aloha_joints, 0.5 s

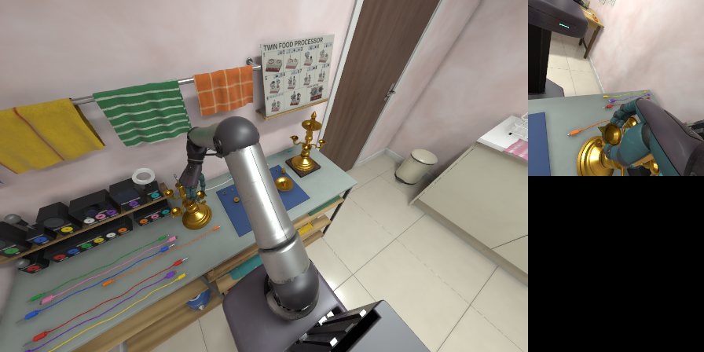R joints 1 48 8 70 24 87 -132, 538 115 1053, -2 1 -100, -66 75 3, 36, tips 15 20 125, 24 71 126, 7 71 125, -10 43 55, -22 42 50. Torso joints 770. Base. Camera 11 113 1655, 58 -35 -74, -52 -86 0
[0.017, 0.834, 0.139, 1.228, 0.424, 1.517, -2.311, 0.37, 0.015, 0.020, 0.125, 0.024, 0.071, 0.126, 0.007, 0.071, 0.125, -0.010, 0.043, 0.055, -0.022, 0.042, 0.050, 0.770, 0.000, 0.000, 0.000]

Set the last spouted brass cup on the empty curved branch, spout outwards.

[0.016, 0.877, 0.136, 1.210, 0.414, 1.500, -2.318, 0.22, 0.015, 0.033, 0.123, 0.023, 0.065, 0.124, 0.006, 0.065, 0.123, -0.011, 0.042, 0.056, -0.021, 0.041, 0.051, 0.770, 0.000, 0.000, 0.000]
